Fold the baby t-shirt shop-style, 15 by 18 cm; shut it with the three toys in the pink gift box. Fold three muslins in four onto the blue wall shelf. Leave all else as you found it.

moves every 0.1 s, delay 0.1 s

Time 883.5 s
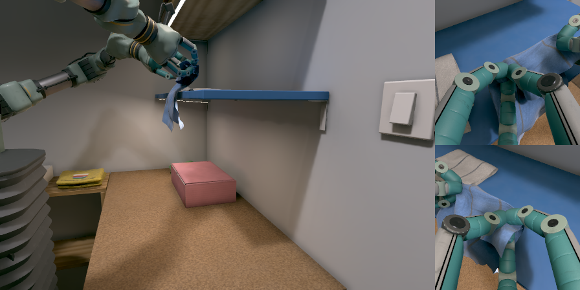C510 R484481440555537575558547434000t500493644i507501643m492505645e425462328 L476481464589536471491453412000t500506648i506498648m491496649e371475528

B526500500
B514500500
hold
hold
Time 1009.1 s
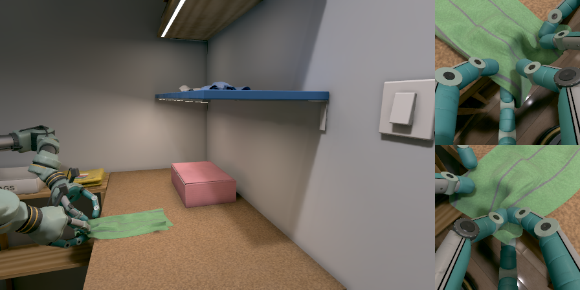C510 R407595424538557573564541435000t500494649i506502648m492506650e386544312 L401593443573558463487459410023t500519647i517490646m484490647e320544522

L497500501t500498500i498501500m501501500
Lt500494497i492505496m507505496
L497501500t500500501i501500502m499500502
Lt500498501i499501502m502501502
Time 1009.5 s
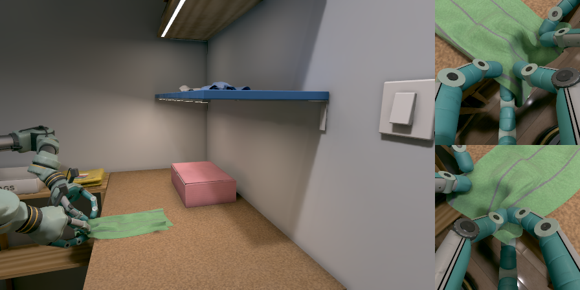C510 R407595424538557573564541435000t500494649i506502648m492506650e386544312 L401594444573558463487459410011t500514645i511493644m489494644e319544522

L498501500t500499502i500500502
L498500501t500496501i497502501m503502501
L497500501t500495497i493504496m507504496
L497500500t500497500i498501500m503502500
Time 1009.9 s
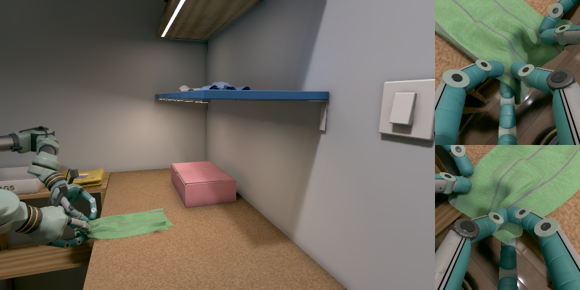C510 R407595424538557573564541435000t500494649i506502648m492506650e386544312 L400594444573558463487459410008t500512647i511494647m489494647e319545523

L498500500t500496500i496502500m504502500
Lt500497501i498500501
L499499500t500495500i496502500m505503499
Lt500494500i495502500m506504499
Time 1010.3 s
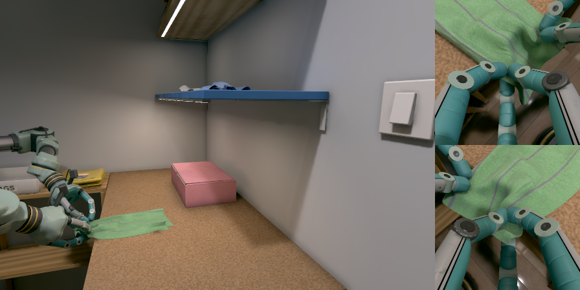C510 R407595424538557573564541435000t500494649i506502648m492506650e386544312 L400595444573558463487459410003t500509647i509496647m491495648e318545523

L498499500m502502499
Lt500492499i494503499
Lt500497498i493503499
Lt500487493i486507491m517511490
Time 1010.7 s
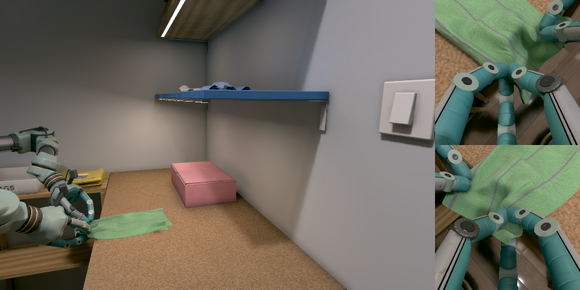C510 R407595424538557573564541435000t500494649i506502648m492506650e386544312 L399595444573558463487459410001t500506649i506497648m491493649e318545523

Lt500478486i476514481m528518480
Lt500472481i469517472m534521472
Lm534521472
Li470517473
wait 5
R499496500e501494503 L500496500
R500492500 L500492501
R501485500 L501485502
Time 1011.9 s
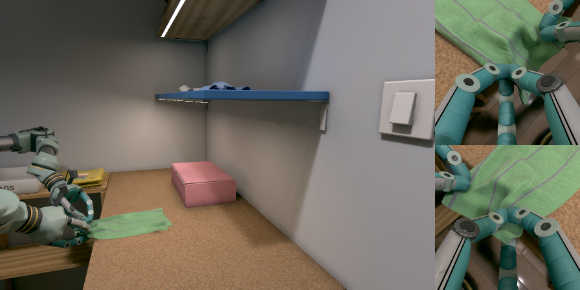C510 R407595424538557573564541435000t500494649i506502648m492506650e386543312 L400595444573558463487459410000t500506648i505497648m491493649e318545523

R503482500 L502481503
R505474501 L504473503500500499500
R506470501501500500500 L506469503e500477497
R507468502 L507468503500500498500e498477499
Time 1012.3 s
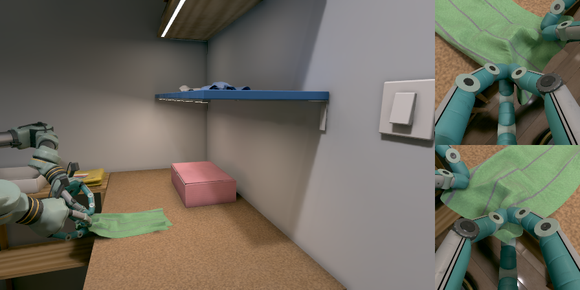C510 R409588424538557573564541435000t500494649i506502648m492506650e385537312 L401588445573558463487459410000t500506648i505497648m491493649e318540523

R508468501502501499500 L507469503499499498500e499479497
R508467502502501498500 L508468503499499498500
R507469502502502499500e497481502 L508469503499499498500
R508468502502502499500e497481502 L509468503499499498500
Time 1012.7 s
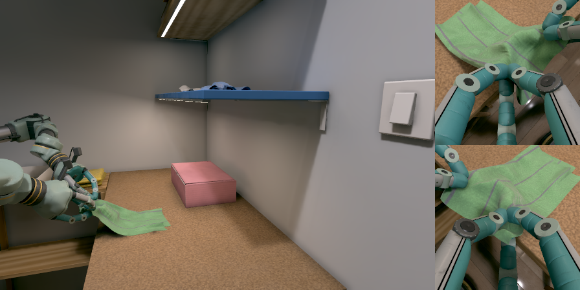C510 R412576424539555574564541435000t500494649i506502648m492506650e384530312 L404576447574556463486458410000t500506648i505497648m491493649e317531523

R508468502503502498500e497483502 L508469503499498497500
R508469502503502498500 L508469503499497497500
R508470502503502498500 L509470503499497497500
R508469502503503498500 L509469503499497496500
